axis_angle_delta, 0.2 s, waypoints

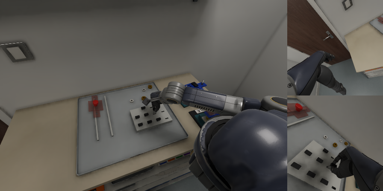R 440 -354 70, 0 0 -100, 97 -25 0, 0, tips 15 37 124, 16 58 125, 7 43 67, -9 40 59, -20 39 54. L 368 451 346, 0 0 -100, -100 0 0, 96, tips 15 12 123, 21 -106 124, 4 -106 125, -13 -107 122, -28 -104 102. Base. Head -34 44. Camera 100 -46 607, 59 -41 -70, -57 -83 0

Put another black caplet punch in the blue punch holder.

right position: 0.0 -0.5 1.8; rotation: -0.02 0.07 1.00 0.5; thumb: 0.1 1.1 -0.4; index: 0.1 -1.0 -0.4; middle: 0.0 0.0 -0.2; ring: 0.0 0.0 -0.2; little: 0.0 0.0 -0.1
left position: 0.0 0.0 0.0; rotation: 0.03 -1.00 -0.05 0.1
base: 0.0 0.0 0.0
